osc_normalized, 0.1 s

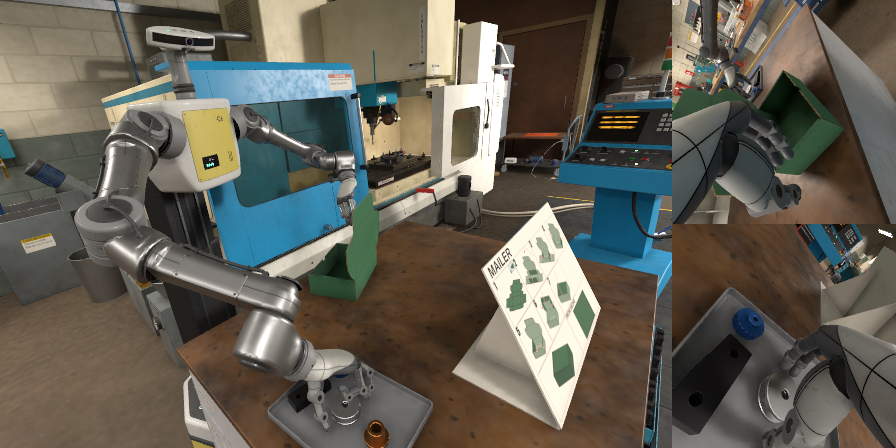R 699 -491 871, 21 -11 -97, 54 84 2, 76, tips 11 5 134, 26 97 135, 7 97 135, -11 44 72. L 541 168 991, 37 -1 -93, 5 100 1, 30, tips 15 -27 134, 25 -74 135, 6 -74 135, -11 -75 132. Base. Camera 867 -887 1404, -33 87 -36, 94 32 -9

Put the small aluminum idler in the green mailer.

[0.000, 0.000, 0.000, 0.000, 0.000, 0.000, -0.35, 0.006, 0.033, 0.000, 0.000, -0.019, 0.000, 0.000, -0.019, 0.000, 0.000, 0.000, 0.000, 0.000, 0.000, 0.000, 0.000, 0.000, 0.000, 0.41, 0.000, 0.000, 0.000, 0.000, 0.000, 0.000, 0.000, 0.000, 0.000, 0.000, 0.000, 0.000, 0.000, 0.000, 0.000]
